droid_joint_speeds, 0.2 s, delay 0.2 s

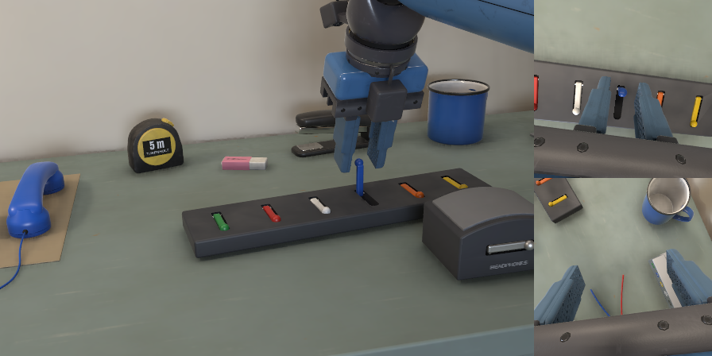R joints -16 12 105 21 -94 125, 530 -8 206, 24 44 -87, 96 -26 13, 94. L joints 16 -4 101 4 -77 167, 475 313 66, 34 2 -94, 6 -100 0, 30. Torso joints 755. Camera -168 531 309, 92 -16 -37, -19 -98 -4

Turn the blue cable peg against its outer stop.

[0.00, -0.01, 0.02, 0.00, 0.00, 0.00, 0.00, 0.04, -0.26, 0.46, 0.07, 0.15, 0.00, 0.08, 0.000]
